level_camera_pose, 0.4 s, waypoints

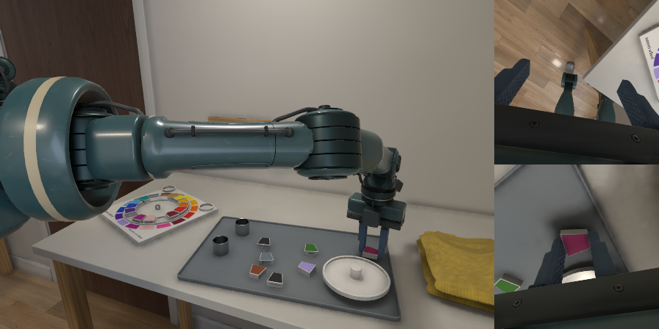R 275 422 634, 1 100 -1, 82 -1 -57, 30. L -613 229 836, 0 100 0, 100 0 3, 110. Base. Camera 450, -1 32 95, 100 2 0
R569605409501600499582499443030 L347557459500600500600500503110 B500500500

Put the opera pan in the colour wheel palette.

R561596411501600499590499456028
